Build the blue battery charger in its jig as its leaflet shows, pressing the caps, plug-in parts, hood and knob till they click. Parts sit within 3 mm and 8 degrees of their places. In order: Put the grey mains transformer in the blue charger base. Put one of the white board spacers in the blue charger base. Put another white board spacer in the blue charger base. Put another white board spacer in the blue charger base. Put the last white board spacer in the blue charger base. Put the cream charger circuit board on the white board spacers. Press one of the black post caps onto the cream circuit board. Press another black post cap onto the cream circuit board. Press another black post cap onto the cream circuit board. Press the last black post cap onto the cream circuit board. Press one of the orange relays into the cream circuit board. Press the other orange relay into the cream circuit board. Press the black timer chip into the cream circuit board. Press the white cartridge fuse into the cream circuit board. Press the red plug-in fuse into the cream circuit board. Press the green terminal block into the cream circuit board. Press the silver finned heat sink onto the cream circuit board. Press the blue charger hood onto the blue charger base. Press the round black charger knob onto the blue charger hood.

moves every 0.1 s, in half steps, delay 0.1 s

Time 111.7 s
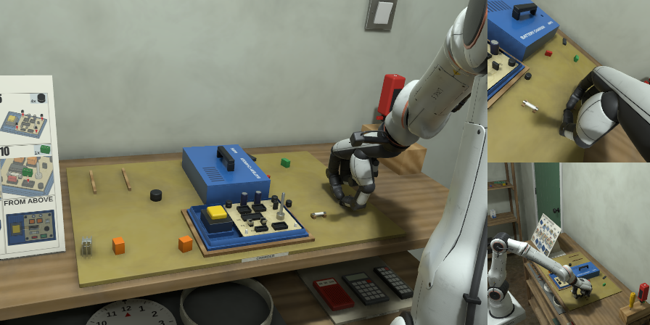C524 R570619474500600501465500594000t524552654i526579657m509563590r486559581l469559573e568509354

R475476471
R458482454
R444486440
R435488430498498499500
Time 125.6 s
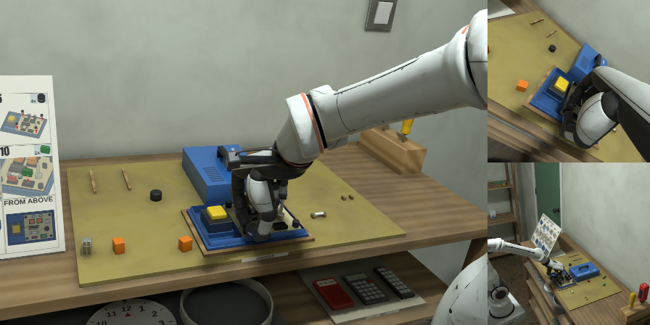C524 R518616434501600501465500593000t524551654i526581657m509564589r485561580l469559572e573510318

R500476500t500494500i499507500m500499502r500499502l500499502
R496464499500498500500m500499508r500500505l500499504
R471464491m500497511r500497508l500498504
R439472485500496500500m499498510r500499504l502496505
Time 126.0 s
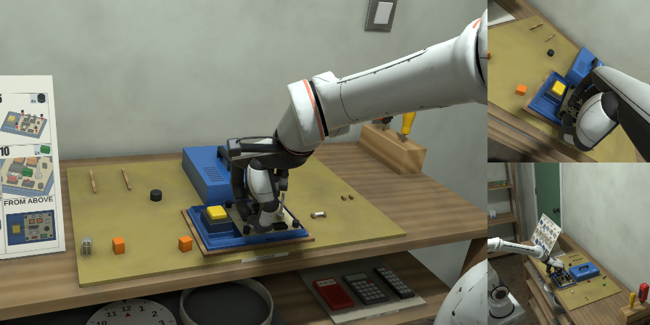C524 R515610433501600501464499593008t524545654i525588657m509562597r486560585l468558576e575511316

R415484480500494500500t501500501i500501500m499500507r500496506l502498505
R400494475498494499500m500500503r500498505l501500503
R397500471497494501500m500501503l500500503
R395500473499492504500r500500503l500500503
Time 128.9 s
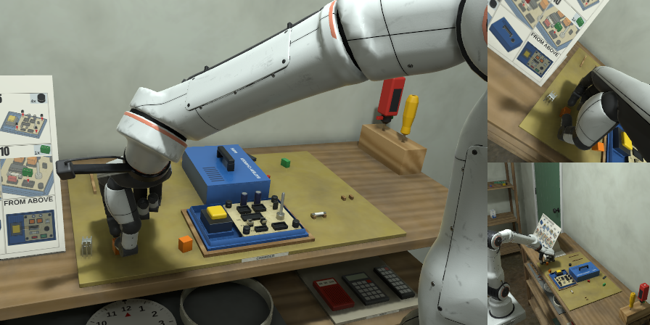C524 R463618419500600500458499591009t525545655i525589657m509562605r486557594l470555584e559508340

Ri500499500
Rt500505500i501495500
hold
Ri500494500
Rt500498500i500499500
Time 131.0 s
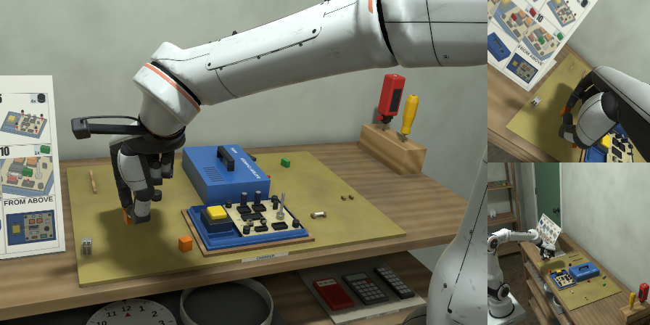C524 R472603424499600501457499590003t525549655i526583657m509563591r486560581l469559574e568508334

R588494555499492497500
R575498546501484498500
R552500531501476498500
R540500524501472498500
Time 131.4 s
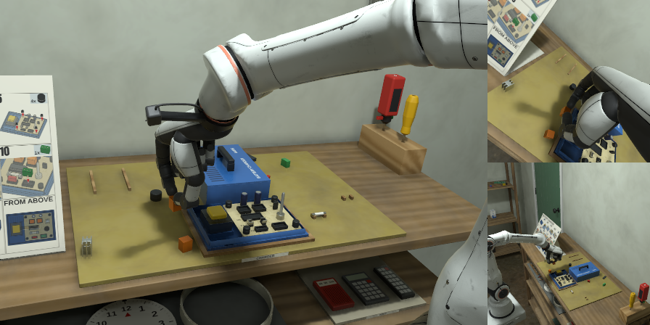C524 R487603434500600500447500585003t525549655i525583657m509564590r486561580l469559572e569508330

R536500523499470497500
R536500523499468497500
R533500521500468500500
R534498522500466500500
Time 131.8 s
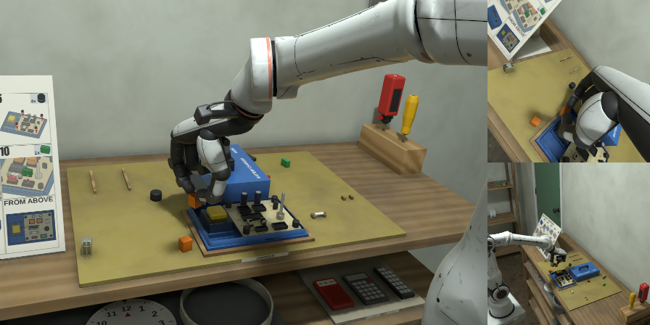C524 R495603439501600499428501570003t525549655i525583657m509564590r486561580l469559572e567508332

R538498523498462499500
R539500526499458497500
R541498527499454497500
R543498527498452499500
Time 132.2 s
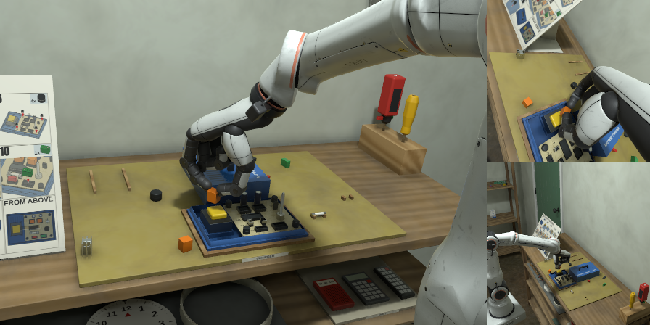C524 R504603445503600500408503539003t525549655i525583657m509564590r486561580l469559572e563508340

R547500529498450499500
R549502529497448497500
R551504530498448495500
R550506532498450495500t500511494m500500499l501501500
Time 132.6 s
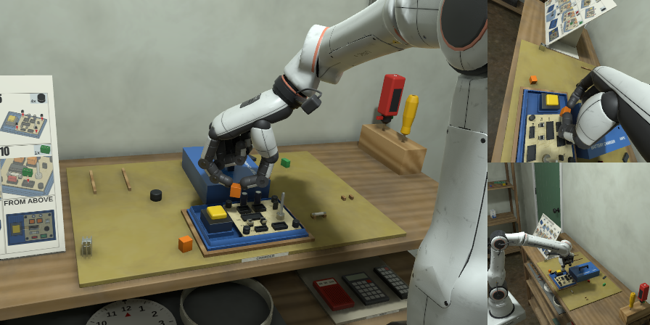C524 R514603451504600501400503506003t525549655i525583657m509564590r486561580l469559572e561509355

R547512529498452495500
R544522525498456495500
R530528516497466497500
R515530506497476497500
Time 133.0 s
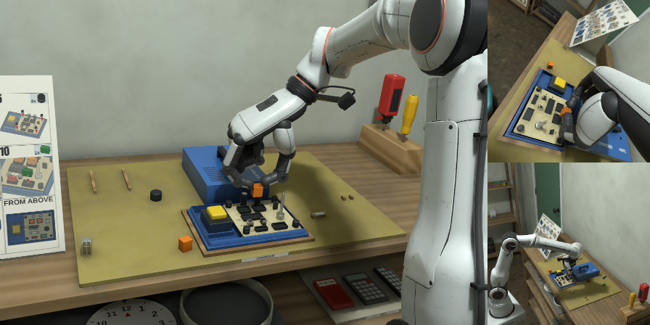C524 R523608456504600502404505472004t524549655i525583657m509564589r486561580l469560572e561514369

R504522500500486496500
R501510498
R501500496501498498500
hold
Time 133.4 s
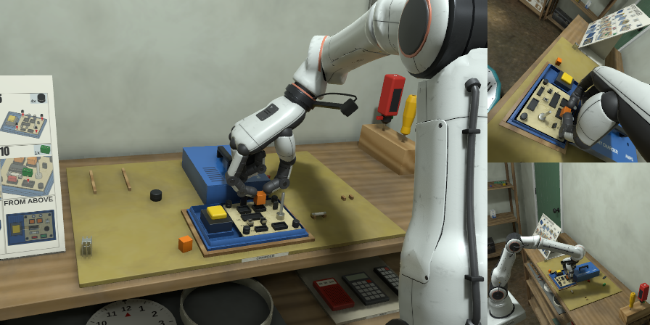C524 R523610456506600502405506468004t524549655i525583657m509564589r486561580l469560572e560515372

R501498498
hold
R501500498499502502500
R503502499497504503500
R503502499
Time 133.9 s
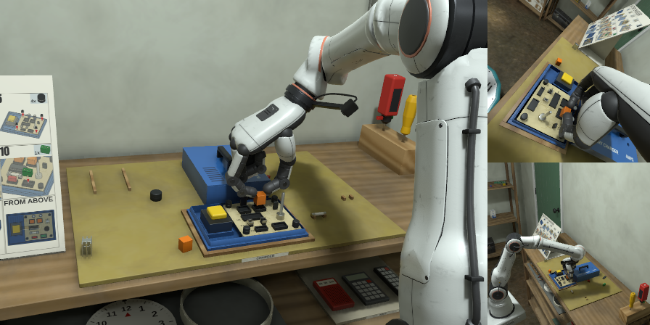C524 R523610456505600501405505469004t524549655i525583657m509564589r486561580l469560572e560515372

R501502498497502501500
R501500498499502502500
R503500499499502504500
R503500497497502503500
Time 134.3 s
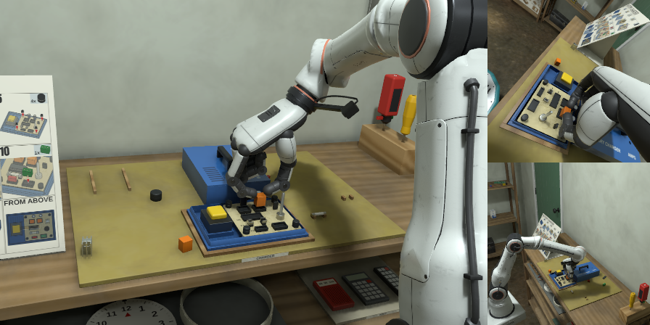C524 R523611456503600500405503470004t524549655i525583657m509564589r486561580l469560572e560515373

R501502498497502501500
R501504498
R501504498
R501504498
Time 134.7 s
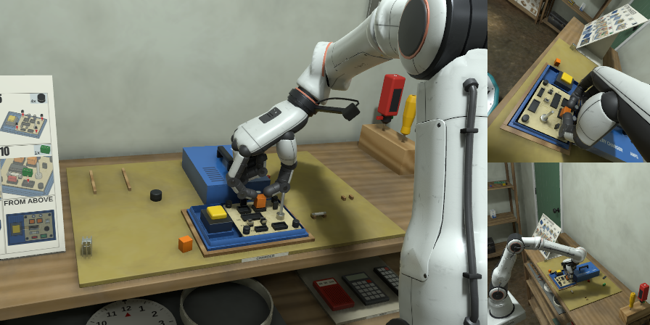C524 R523612456503600498404502471004t524549655i525583657m509564589r486561580l469560572e561515374

R501504498
R501504498
hold
hold
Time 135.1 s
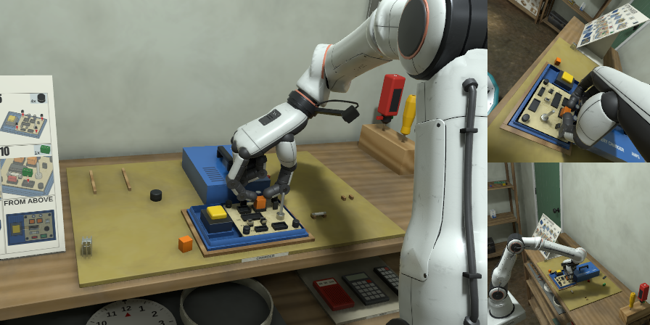C524 R523613456503600499404502471004t524549655i525583657m509564589r486561580l469560572e560516374

R501504498t502513494i503488493
R501506498t502517492i503485491
R501510498i503484491
R503512497
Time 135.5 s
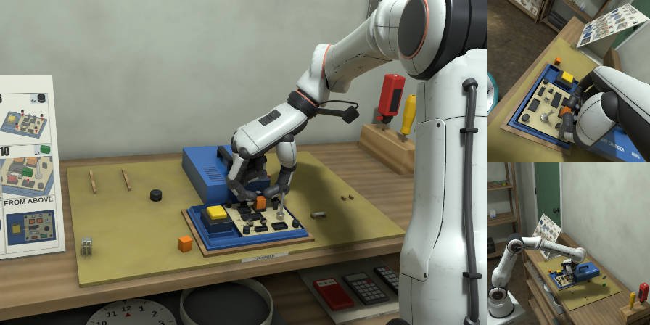C524 R523613456502600499404502471004t524549655i525583657m509564589r486561580l469560572e560516374

R503514497
R503518499
R503520499
R503522497
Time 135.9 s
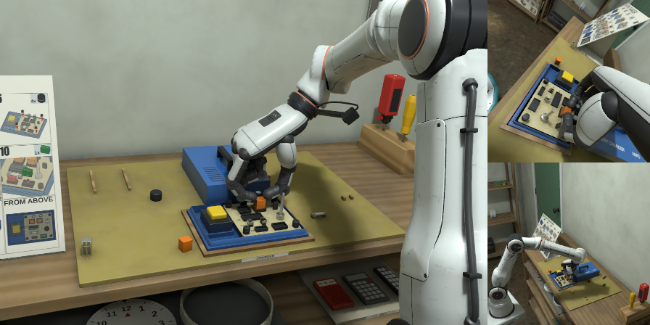C524 R523613456502600499404502471004t524549654i525583656m509564589r486561580l469560572e560516374

hold
hold
R501510498500500500500t502513495i503488494
R501500498t501504498i501496498
R501498498t500499500i499500500
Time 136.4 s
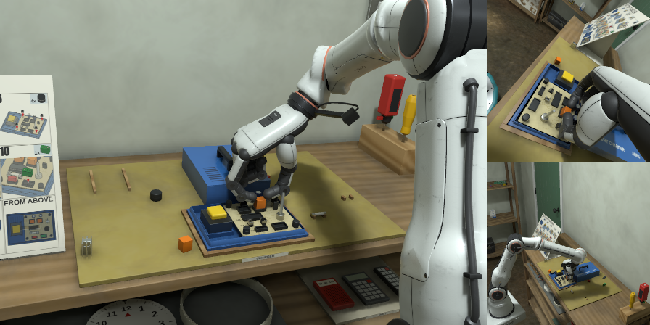C524 R523613456502600499404502472004t525549654i526583656m509564589r486561580l469560572e561516374

R501496498t499498500i499501500
R501492498i500502500
R501488498i500502500
R501478498i499503500m500498507r500498506l500499502
